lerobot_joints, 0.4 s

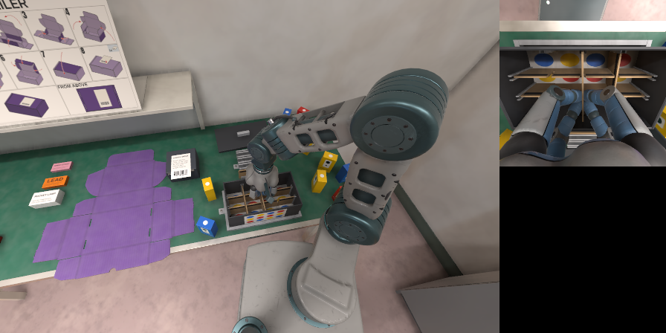R joints 21 -81 6 137 1 36 -3, 354 171 83, 2 1 -100, 46 89 2, 4, tips 0 -11 157, 11 0 157, 0 12 156, -11 0 157. Torso joints 581. Base. Head 6 56. Camera 11 170 742, 56 6 -83, 11 -99 0
{"j1.pos": 21.0, "j2.pos": -81.2, "j3.pos": 5.8, "j4.pos": 136.9, "j5.pos": 1.1, "j6.pos": 36.2, "j7.pos": -3.0, "grip.pos": 2, "thumb_x.pos": 0.0, "thumb_y.pos": -11.2, "thumb_z.pos": 156.6, "index_x.pos": 11.2, "index_y.pos": 0.0, "index_z.pos": 157.2, "middle_x.pos": 0.0, "middle_y.pos": 11.5, "middle_z.pos": 156.3, "ring_x.pos": -11.3, "ring_y.pos": 0.0, "ring_z.pos": 156.8, "t1.pos": 581.5, "forward.pos": 0.0, "left.pos": 0.0, "turn_left.pos": 0.0, "pan.pos": 6.5, "tilt.pos": 55.9}

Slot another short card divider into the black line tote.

{"j1.pos": 21.1, "j2.pos": -81.2, "j3.pos": 6.3, "j4.pos": 137.3, "j5.pos": 1.0, "j6.pos": 35.0, "j7.pos": -3.0, "grip.pos": 0, "thumb_x.pos": 0.0, "thumb_y.pos": 4.8, "thumb_z.pos": 147.1, "index_x.pos": -14.8, "index_y.pos": -2.0, "index_z.pos": 140.2, "middle_x.pos": 0.0, "middle_y.pos": -11.5, "middle_z.pos": 141.0, "ring_x.pos": 13.7, "ring_y.pos": -2.0, "ring_z.pos": 140.8, "t1.pos": 581.5, "forward.pos": 0.0, "left.pos": 0.0, "turn_left.pos": 0.0, "pan.pos": 6.5, "tilt.pos": 55.9}
